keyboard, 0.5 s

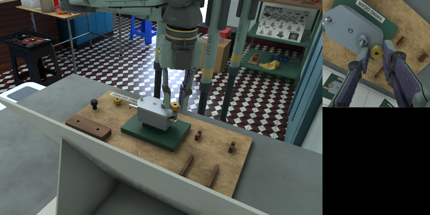R 49 317 512, 0 100 0, 99 0 11, 23. Camera 437, 3 55 83, 100 -5 0

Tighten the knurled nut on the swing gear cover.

> a1 f1 q13 x23
